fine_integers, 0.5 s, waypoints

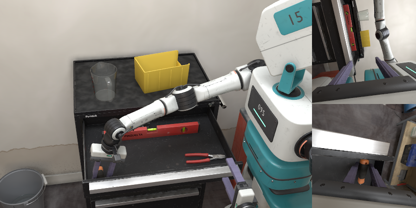R 698 -108 20, 26 2 -97, 97 0 26, 42. L 239 32 141, -1 -100 -1, 0 -1 100, 90. Camera 692 871 1123, -16 -78 -60, -98 18 3
69805,-10808,2035,20867,20948,3011,4225,23868,3249,14145,15817,-45,-36,8981

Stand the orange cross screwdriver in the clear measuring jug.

69821,-10859,2024,20869,20945,3024,2359,23869,3244,14154,15816,-46,-39,8982
